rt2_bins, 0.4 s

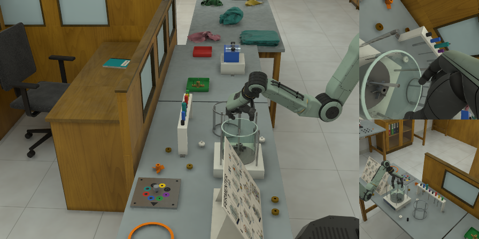R 586 26 237, -31 -42 -85, 92 -35 -16, 41, tips 20 17 149, 20 102 150, 8 52 90, -14 48 80. Base. Camera 627 1683 1151, 12 -86 -49, -99 -13 -3

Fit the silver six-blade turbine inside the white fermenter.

0 128 129 113 117 134 119 180 128 130 128 128 124 128 128 128 128 128 128 128 128 128 128
